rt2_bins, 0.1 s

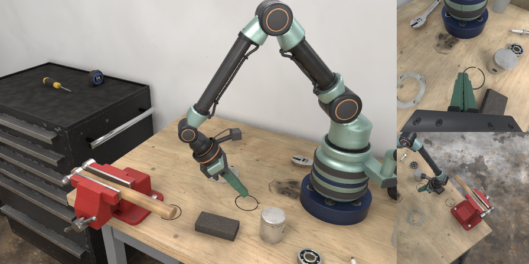R 245 -41 54, -59 10 -80, 20 98 -3, 0. Camera 518 614 618, -20 -85 -48, -97 23 -1

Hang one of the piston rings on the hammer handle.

0 137 136 134 118 105 120 255
